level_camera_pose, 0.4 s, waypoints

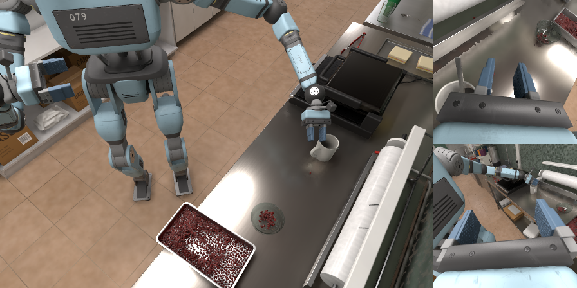R -398 491 585, 90 7 43, 42 5 -90, 94. L 374 851 663, -2 46 -89, -100 -4 0, 34. Camera 1023, 0 80 60, 100 0 0
R401623396590507543542505410094 L593713416498546411400496500034

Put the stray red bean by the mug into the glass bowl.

L593720406492582443401500514034
